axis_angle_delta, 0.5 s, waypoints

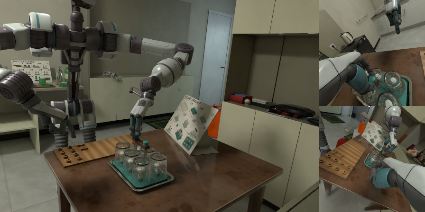R 568 -212 194, 0 -1 -100, -1 100 -1, 0, tips 44 96 117, 40 136 150, 7 50 80. L 593 139 178, 3 -5 -100, -72 69 -5, 7, tips 16 -40 153, 28 -79 155, 9 -55 87. Base. Camera 1494 -330 572, -81 53 -24, 53 85 7

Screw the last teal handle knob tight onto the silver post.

right position: 0.0 0.0 0.0; thumb: 0.0 0.0 0.0; index: 0.0 0.0 0.0; middle: 0.0 0.0 0.0
left position: 0.0 0.1 0.0; gripper: 0.0; thumb: -1.0 -0.7 0.0; index: 1.0 0.8 0.0; middle: 0.0 0.0 -0.1
base: 0.0 0.0 0.0
